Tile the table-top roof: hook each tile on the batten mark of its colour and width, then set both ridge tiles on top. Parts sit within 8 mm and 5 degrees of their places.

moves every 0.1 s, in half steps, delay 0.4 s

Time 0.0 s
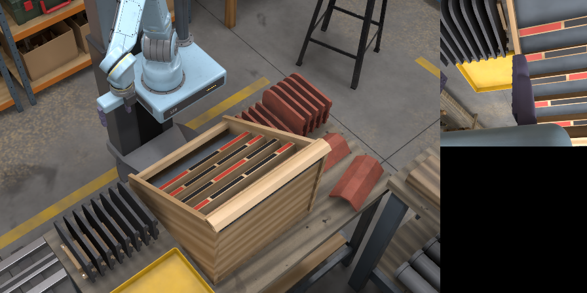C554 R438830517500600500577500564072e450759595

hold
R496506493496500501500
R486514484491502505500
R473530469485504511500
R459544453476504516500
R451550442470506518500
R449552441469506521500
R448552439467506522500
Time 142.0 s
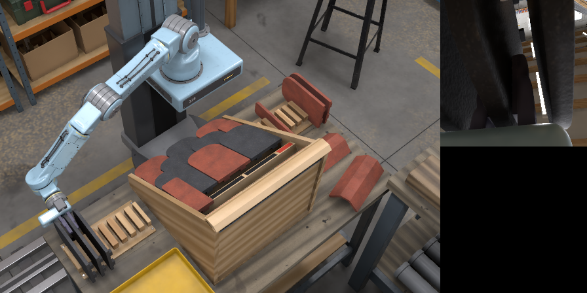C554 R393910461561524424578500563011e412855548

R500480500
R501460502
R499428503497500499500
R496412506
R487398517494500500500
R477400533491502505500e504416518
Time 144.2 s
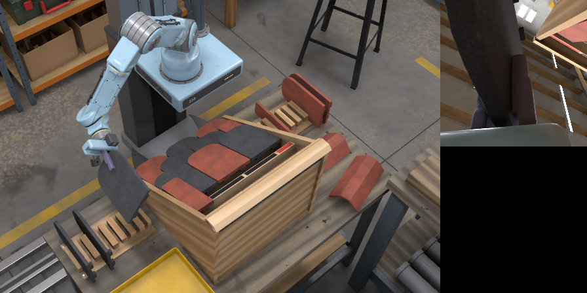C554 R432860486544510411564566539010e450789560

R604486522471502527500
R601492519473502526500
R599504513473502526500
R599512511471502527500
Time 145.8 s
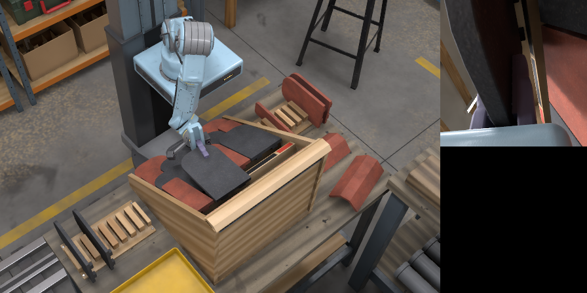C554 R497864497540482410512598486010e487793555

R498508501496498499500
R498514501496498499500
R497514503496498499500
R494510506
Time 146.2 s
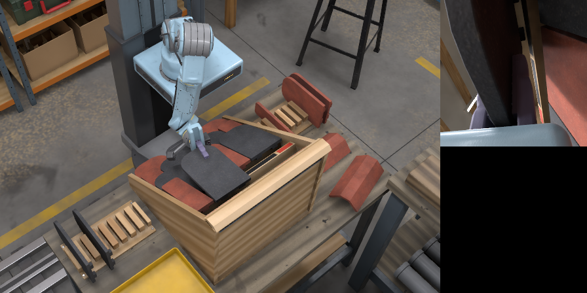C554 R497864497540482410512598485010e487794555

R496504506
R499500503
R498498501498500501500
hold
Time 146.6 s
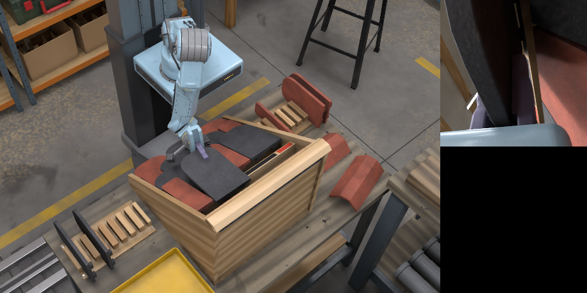C554 R496867498541480411512598484010e485797552

hold
R498500501500500500510
R498500501500500500509
hold
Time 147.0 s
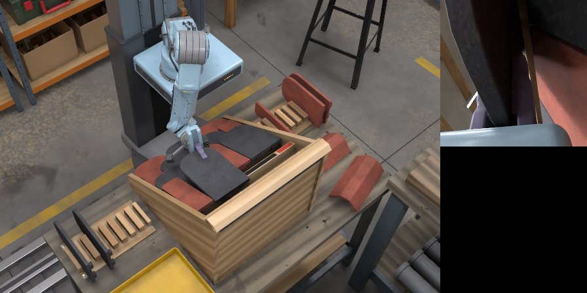C554 R496868498541480411512598484010e484797551

hold
R497504505503502501500
R490516514506502506500
R484530522511500509500
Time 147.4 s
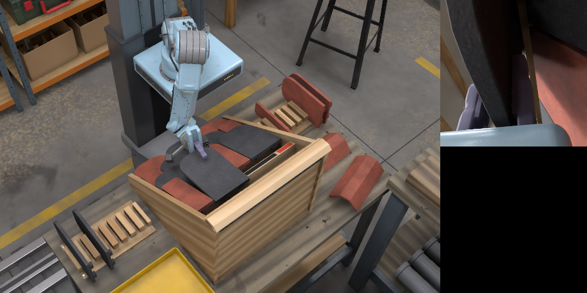C554 R496868498542481411512598484021e484798551

R478542528516500511500
R475546534517500513500
R472544537515500512500
R474536530511500507500
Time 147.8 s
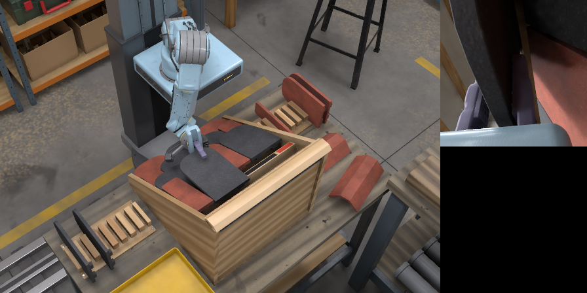C554 R495870499541483411510599486020e484798551

R475524521508502499500
R473510509512504492500
R468496492519506487500
R461490479526508483500
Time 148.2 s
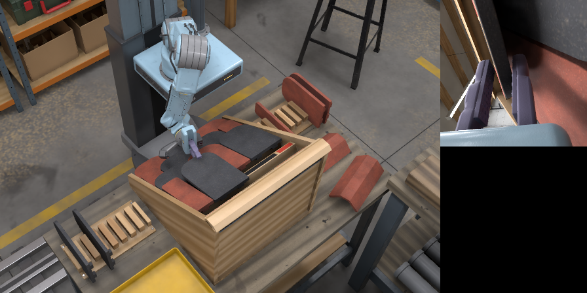C554 R490879505542496409501600497020e484801549

R454490475527510478500
R444494477528510478500
R434498478531510479500
R428502480531510479500
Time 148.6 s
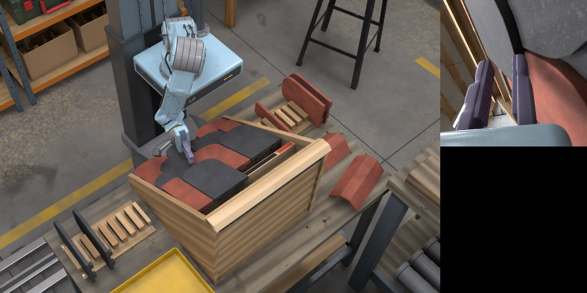C554 R484882507540504408506600507020e482800549

R422508480528510478500e474492504
R416512482528510478500
R416512482531510479500
R414510482531510479500
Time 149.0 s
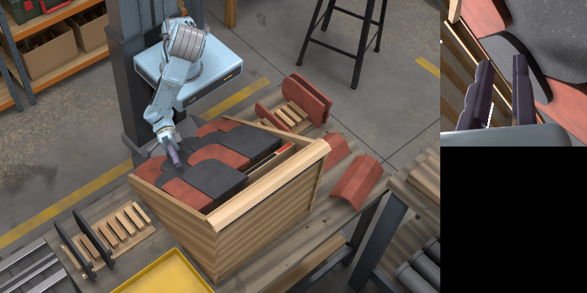C554 R472880502535518408522594527020e480794553

R414512482531510479500
R415512484531510479500
R417512485529510480500e460512492
R415512484529510480500e456518489
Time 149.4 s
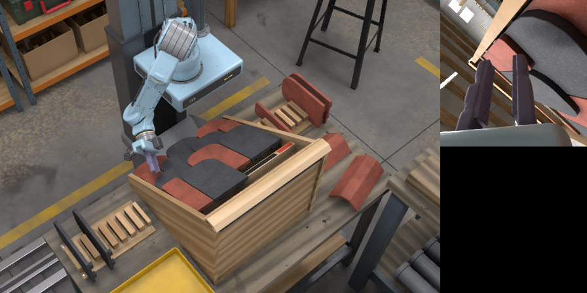C554 R452883497533534412541578546020e471793554

R414512482531510479500e453520491
R414510482531510479500e448524490
R418514481529508480500e446532489
R420518476528510478500e442540485
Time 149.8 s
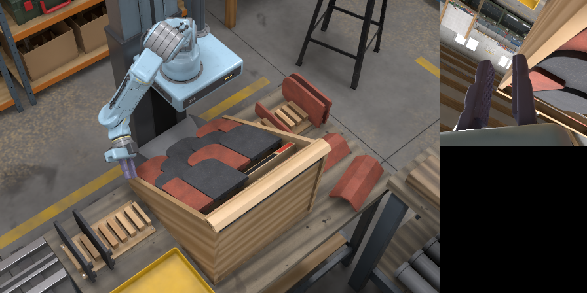C554 R436885493533547418554562557020e463795553

R420522468530510477500
R420524461531510479500
R420530457529510480500
R432528460525510481500
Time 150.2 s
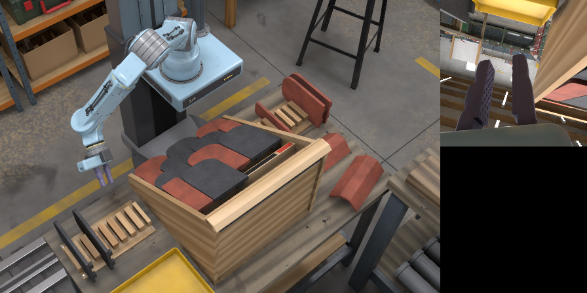C554 R416888488537560429568535565020e449803549

R451522466518508485500
R472512478510504492500
R488506489505502496500
hold
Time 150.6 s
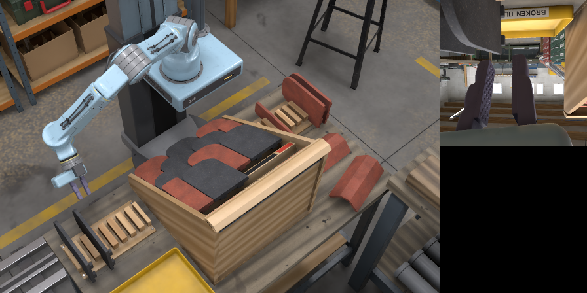C554 R401893481542568440575512565020e437813547

hold
R509510489
R518524477
R530540465498500501500
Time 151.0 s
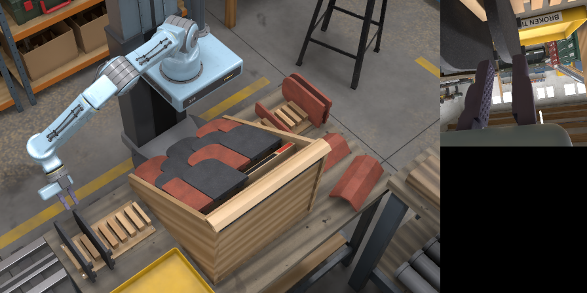C554 R393897476545571445578500563020e429823546

R534548457
R530544463
R520532472
R508516485498502501500
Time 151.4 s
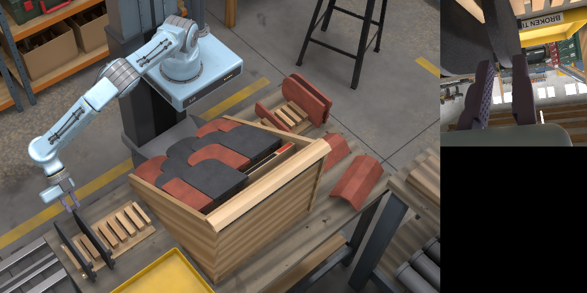C554 R395899473545571445578500563020e430825544

R499504490
R497500497
hold
hold
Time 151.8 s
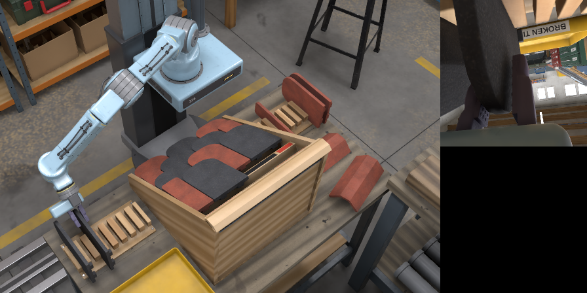C554 R401908466545570445578500563020e432832541

R500500500500500500480
hold
hold
hold
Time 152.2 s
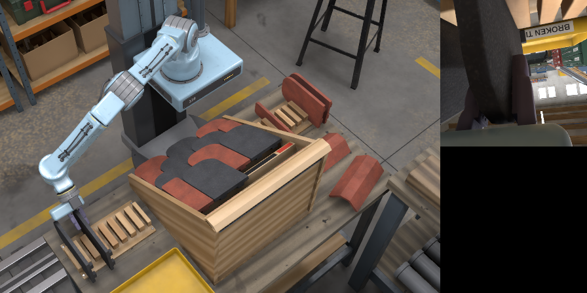C554 R401908465544570444578501562020e432833540

hold
hold
hold
hold
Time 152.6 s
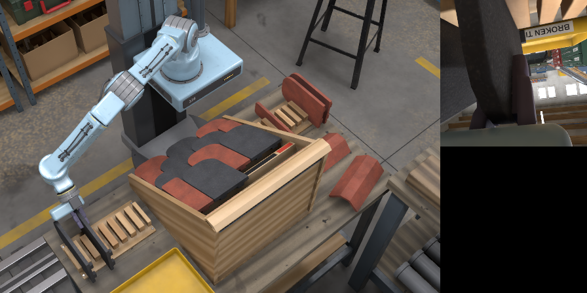C554 R401908465544570444578501563011e432833540

R500480500
R502458499
R501426497496500501500
R498410494494500500500
R495398478492502503500
R494402464490502508500
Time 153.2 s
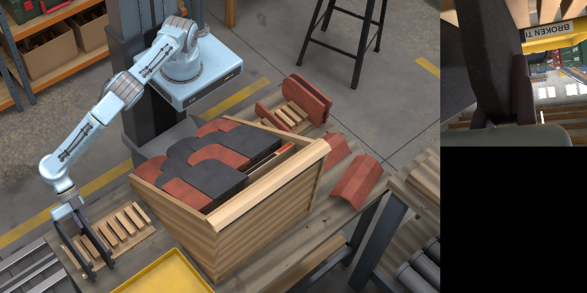C554 R401908465544571444578501562010e432833540

R491404448484500514500
R484406440478502518500
R480422441475504521500
R480440448474504523500e512506492
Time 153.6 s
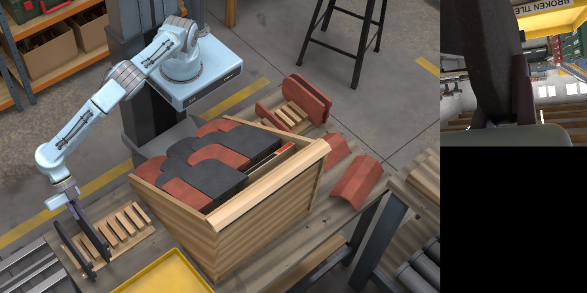C554 R401890463542570443579503562010e434823543

R477460455473504526500e514508491
R477476461471504527500
R474486466471504527500
R475488468473504526500
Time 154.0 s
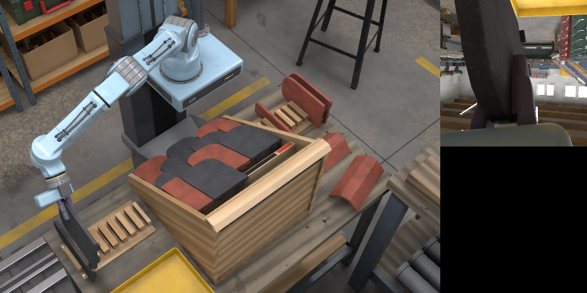C554 R398870449530566431577525558010e437821543

R477488470473502526500
R477488470472502528500
R475488470472504528500
R477488470473504526500
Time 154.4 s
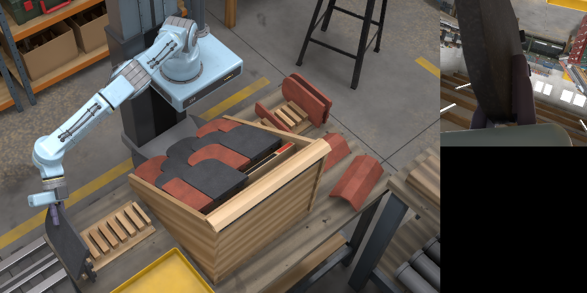C554 R394865441517557420572548550010e439822542

R475486470471504527500
R475488470471504527500
R477488470471504527500
R480486471473504528500
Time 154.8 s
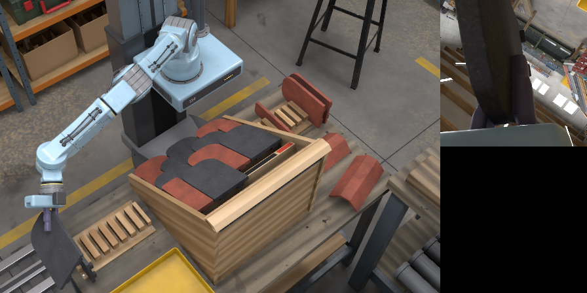C554 R389863435505543410561570537010e439826540

R482486472473504528500
R492484475471504527500
R515480480471504527500
R544474485473504526500
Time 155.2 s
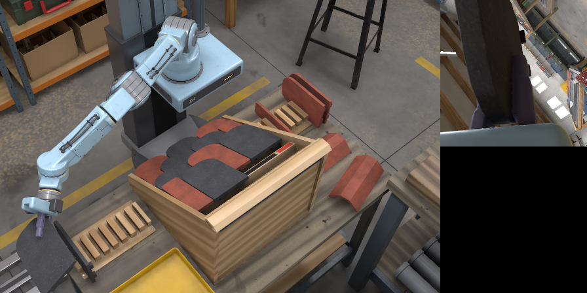C554 R384860427495522403544588518010e436835538

R575470492475502525500e572478482
R589472502479502520500e587464484
R580478505484502514500
R554484505490500508500
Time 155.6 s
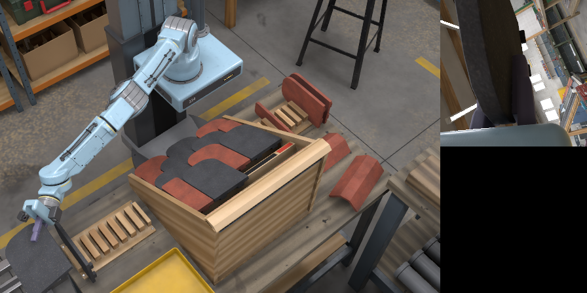C554 R383858422490504401528596501010e436840537

R524492503495500504500
hold
hold
hold
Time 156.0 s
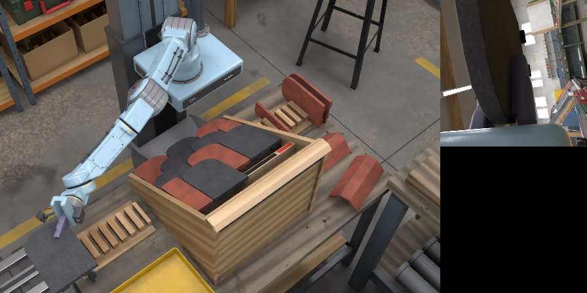C554 R400852422488488401513598486010e452834534

hold
R500496500496500499500 B500503500
B500510500
B501517500
B501524500
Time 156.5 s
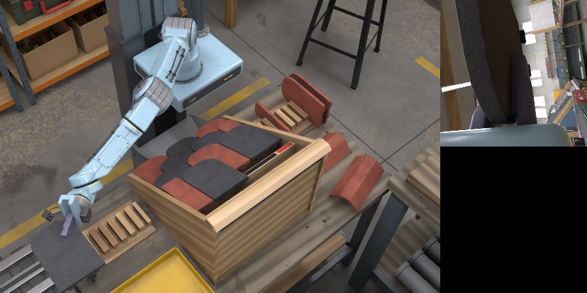C554 R403852422489486402512598485010e455833534

B501531500
B501537500
B501542500
B501547500
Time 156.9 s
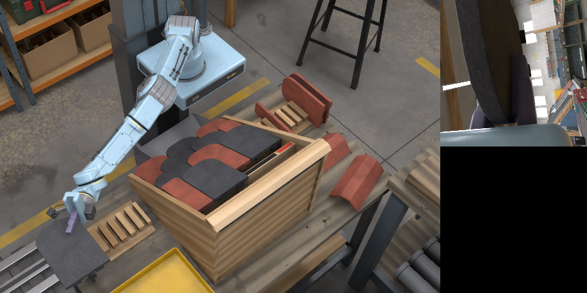C554 R408852426489486402512598484010e460833538

B501552500
B502557500
B502562500
B502565500
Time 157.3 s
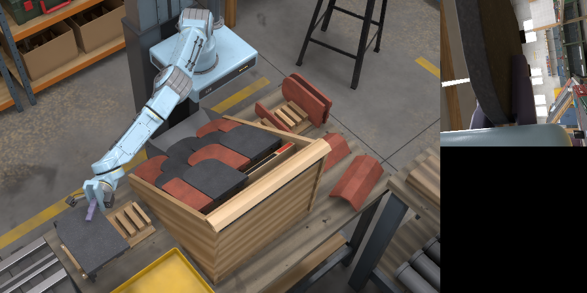C554 R419852436488486402512598484010e470833546

B502567499
B502568499
B502570500
B501571500
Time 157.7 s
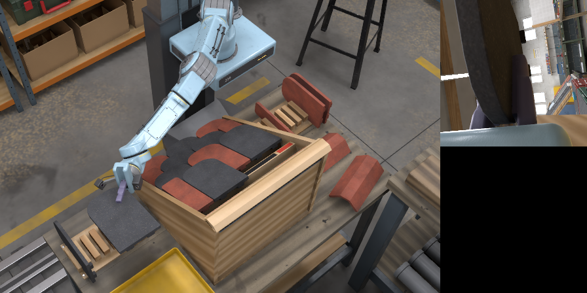C554 R442852454488486402512598484010e494833566

B502570500
B502569500
B501567500
B502567500
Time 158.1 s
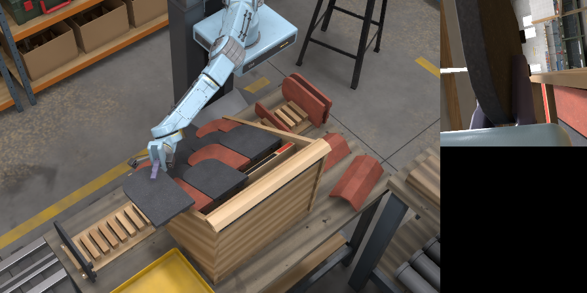C554 R465852474488486402512598484010e518833585

B502564500
B502560500
B502555499
B501550499
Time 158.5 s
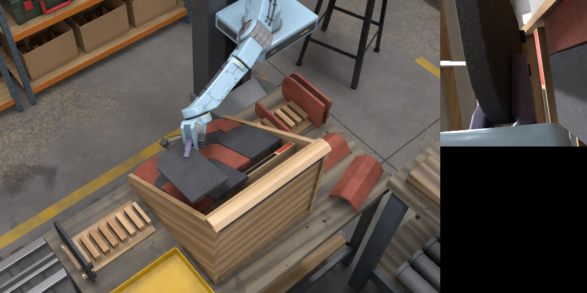C554 R485852490488486402512598484010e535833599

B501545500
B501541500
B501535500
B501528500
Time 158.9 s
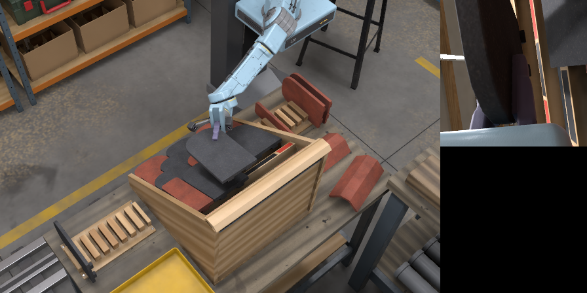C554 R507852508488486402512598484010e560833619

B500522500
B500514500
B500507500
hold
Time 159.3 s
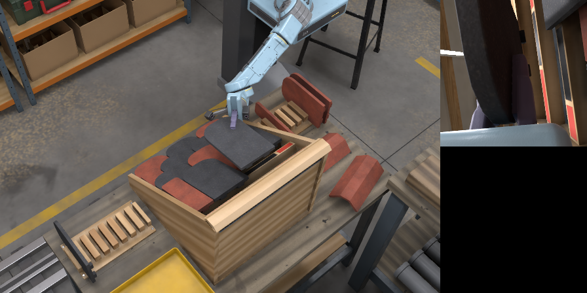C554 R519852517488486402512598484010e572833629

hold
hold
hold
hold
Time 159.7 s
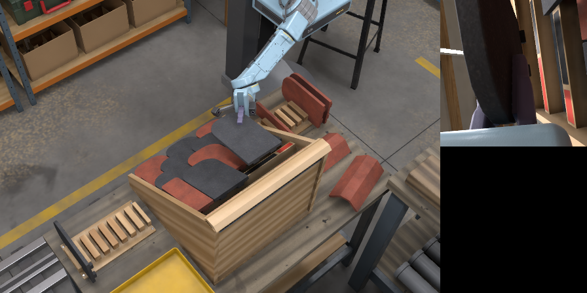C554 R522852520488486402512598484010e575833632

R504512499
R509530495
R513548489498498501500
R516554486
R509548491
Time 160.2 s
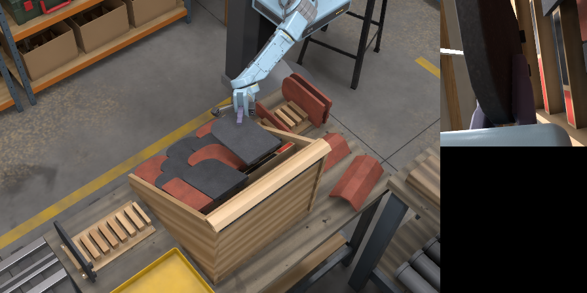C554 R522852520488486402512598484010e575833631

R504534499
R496518506497500499500
R494512508
R496504506
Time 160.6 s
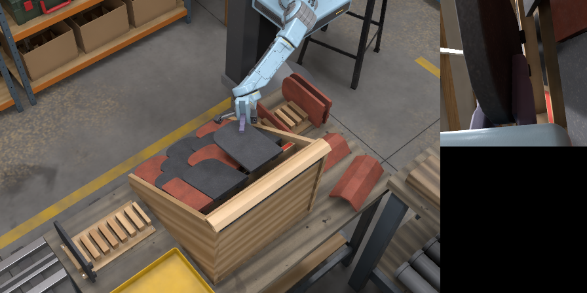C554 R525863518489486402512598485010e575842630

R499500503
hold
hold
R499500503503500501510
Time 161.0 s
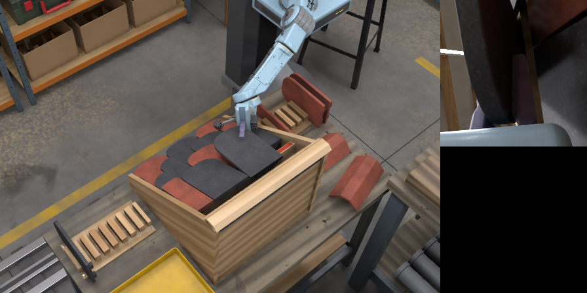C554 R525867518489486402512598484010e574843629

R499500503503500501509
hold
hold
R497502503
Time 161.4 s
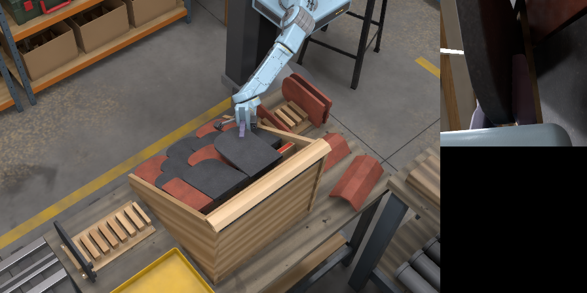C554 R525868518489486402513598484010e574843629

R491510511503500503500
R484522520508500506500
R476534529512500511500
R472540535515500512500
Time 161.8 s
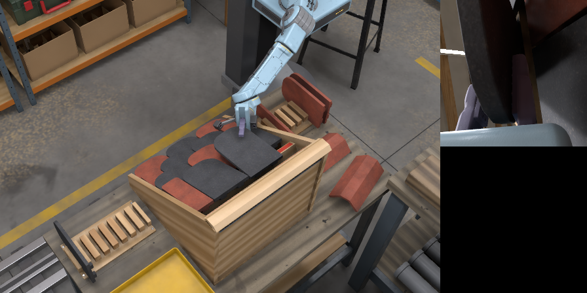C554 R524868518489486402512598485020e574843629

R470542537514500510500
R472538535513500508500
R473534534
R474528536506500500500
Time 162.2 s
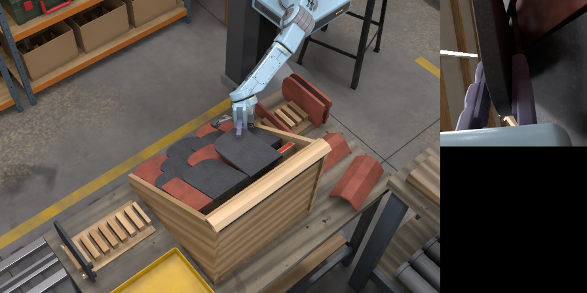C554 R522872522490490401508599490020e574843630

R481516544509498491500
R489504550513496481500
R498500558516496473500
R508506561522498470500
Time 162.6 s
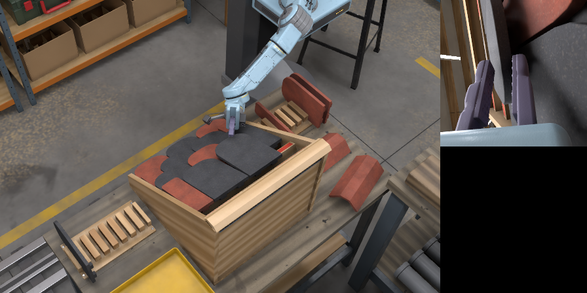C554 R515880529490498401501600498020e572842630

R520510559522496470500
R527516556522496470500e508448516
R531520555521496468500e509454516
R539522552521496468500
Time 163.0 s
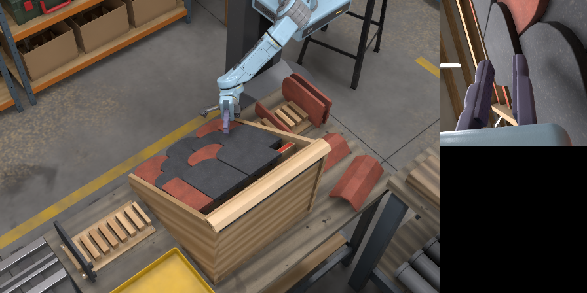C554 R512883540492508401514599507020e570833632

R541524554521496468500
R541524554522496470500
R539524552522496470500
R539522552522496470500
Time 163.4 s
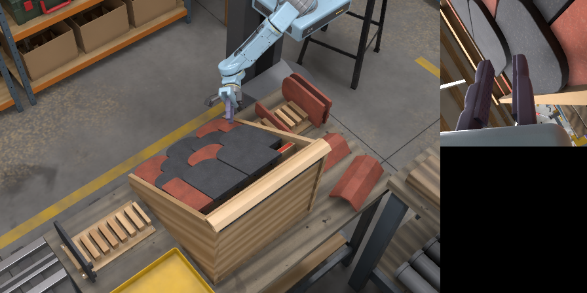C554 R517886553498525403535591523020e571822636

R539522554522496470500
R541522554521494468500
R539522554521494468500e492482513
R537524555522496470500
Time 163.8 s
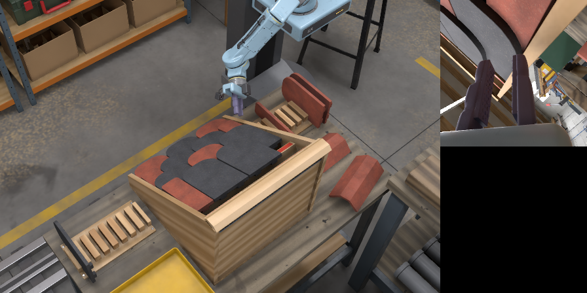C554 R527891566510541409556573539020e571811641

R535528556522496470500
R527532561522496470500
R520538565522496470500
R516542566522496470500
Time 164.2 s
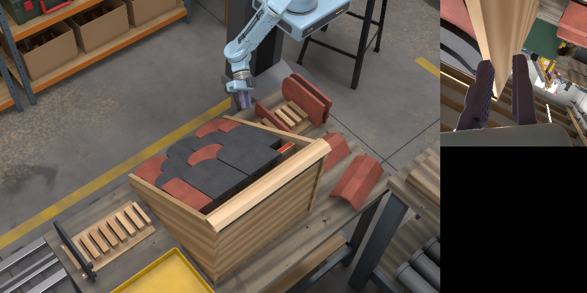C554 R535896578523551417569551551020e569807644

R508548569521496468500
R502550569520496470500
R499540553516496478500
R499528536509498484500
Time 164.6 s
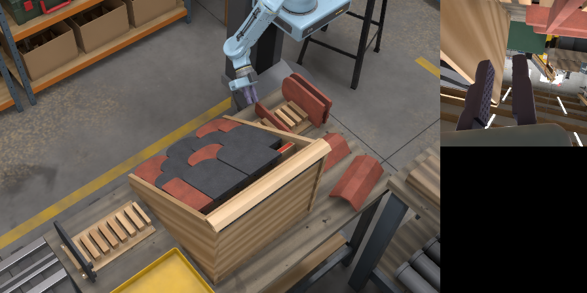C554 R540903590535556425576529558020e564807645

R499514517504498492500
hold
hold
hold
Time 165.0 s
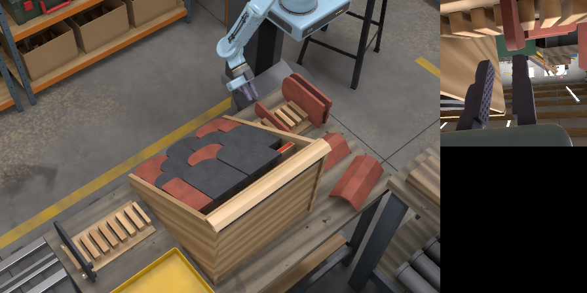C554 R541913604550557435578503563020e553813646

hold
hold
R497500499
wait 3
R511510488502502499500
